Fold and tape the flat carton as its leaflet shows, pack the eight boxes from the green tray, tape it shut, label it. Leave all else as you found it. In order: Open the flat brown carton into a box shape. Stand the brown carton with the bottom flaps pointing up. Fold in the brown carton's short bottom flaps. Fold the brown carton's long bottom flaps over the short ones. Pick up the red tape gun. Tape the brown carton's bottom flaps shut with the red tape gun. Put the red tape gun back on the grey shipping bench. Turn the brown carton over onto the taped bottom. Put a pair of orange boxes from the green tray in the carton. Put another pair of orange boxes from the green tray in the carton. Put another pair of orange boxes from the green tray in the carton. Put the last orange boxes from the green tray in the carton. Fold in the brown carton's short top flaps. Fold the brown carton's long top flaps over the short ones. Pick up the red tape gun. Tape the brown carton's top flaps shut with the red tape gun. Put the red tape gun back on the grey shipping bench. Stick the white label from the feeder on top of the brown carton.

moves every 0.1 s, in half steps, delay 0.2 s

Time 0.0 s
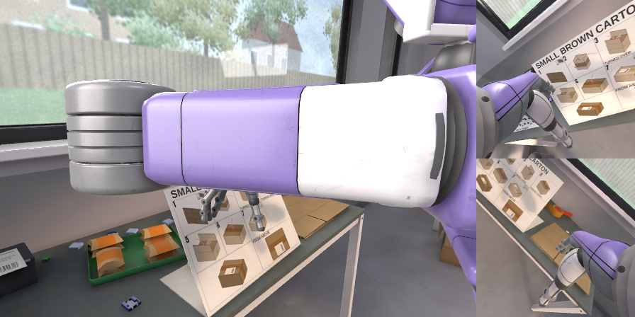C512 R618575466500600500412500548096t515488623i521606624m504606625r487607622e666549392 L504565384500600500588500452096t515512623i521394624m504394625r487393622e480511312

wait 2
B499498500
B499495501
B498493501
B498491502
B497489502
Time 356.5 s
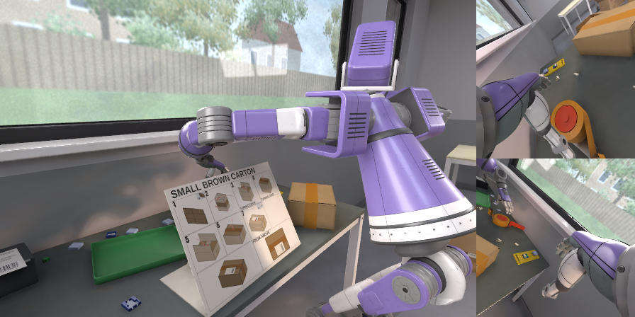C512 R622536585475597506407474525078t515500625i521594626m504594626r488594622e713517535 L484583510501599512445511417096t515531612i521376612m504375613r488375610e492518418

L501402503510464495500
L500402504511462493500
L499408508511458493500
L498414512513456494500
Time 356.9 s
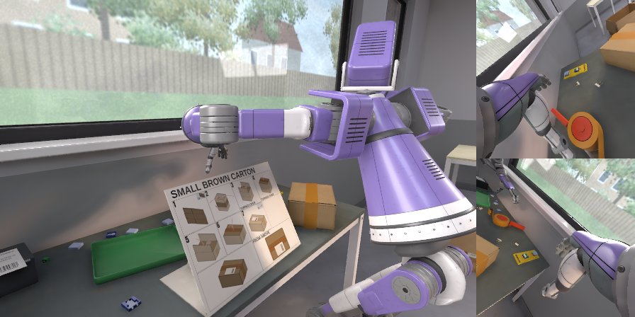C512 R622536585475597506407474525078t515500625i521594626m504594626r488594622e713517535 L484562511500598520469519407096t515531612i521376612m504375613r488375610e495516409

L498416516515450495500
L497424518515448493500
L497438518513454494500
L498452516512462496500
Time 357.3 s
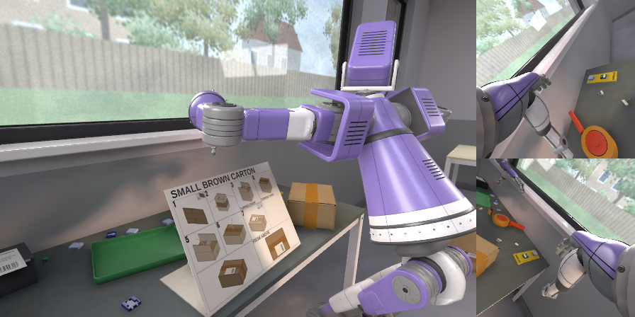C512 R622536585475597506407474525078t515500625i521594626m504594626r488594622e713517535 L484544514495596528502528404096t515531612i521376612m504375613r488375610e497516405

L499474508508478496500
hold
hold
hold
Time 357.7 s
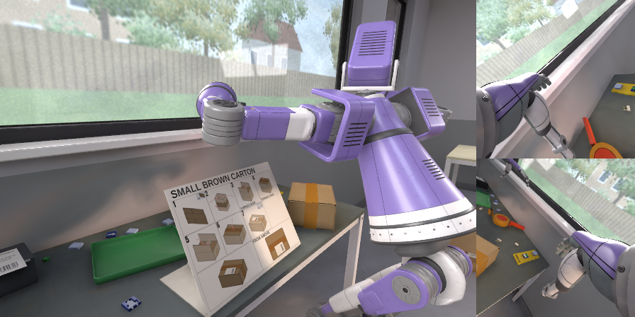C512 R622536585475597506407474525078t515500625i521594626m504594626r488594622e713517535 L483535517491594533524535409096t515531612i521376612m504375613r488375610e496515406

hold
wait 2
B499503501
B498506503
B497509505
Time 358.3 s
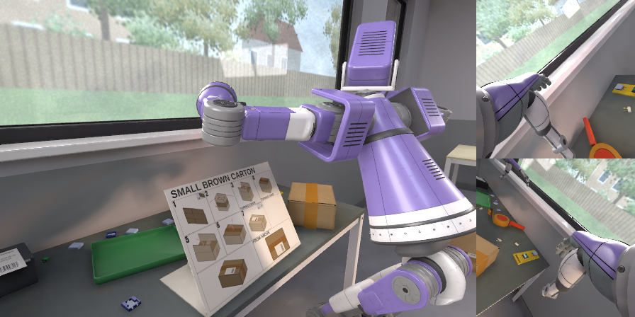C512 R622536585475597506407474525078t515500625i521594626m504594626r488594622e712517535 L483536517491594533524534409096t515531612i521376612m504375613r488375610e496515405

B497512506
B496515507
B495518508
B494520510
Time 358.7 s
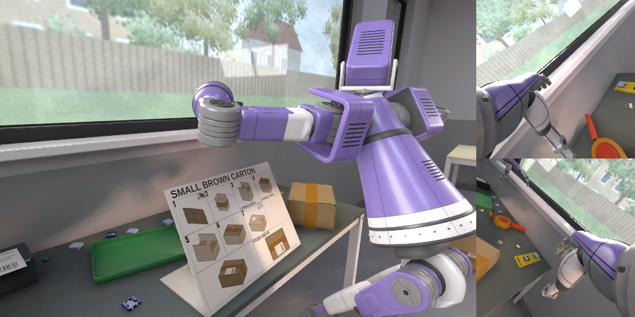C512 R616536582475597506406474523078t515500625i521594626m504594626r488594622e707517533 L479536511491594533526534410096t515531612i521376612m504375613r488375610e493515400

L500500500 B493523511
B492525512
B491528513
B491530514
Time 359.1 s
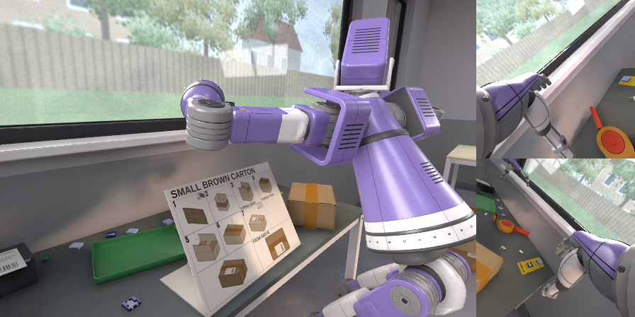C512 R605536574474597505406474520078t515500625i521594626m504594626r488594622e698517528 L470536499490594533529534411096t515531612i521376612m504375613r488375610e488515389

B491532516
B490534517
B489535517
B489537517
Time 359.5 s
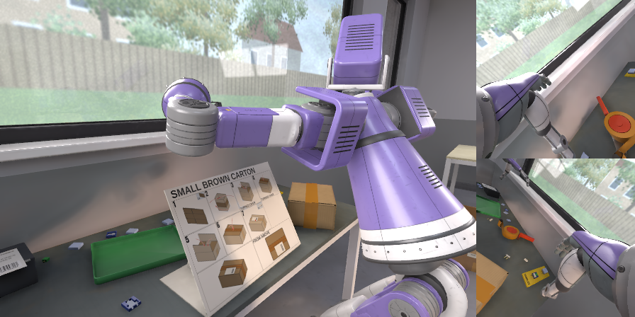C512 R590536563474597504405474516078t515500625i521594626m504594626r488594622e685517521 L458536482488594532533534412096t515531612i521376612m504375613r488375610e481515373

B488538518
B488539519
B488540519
B488541519
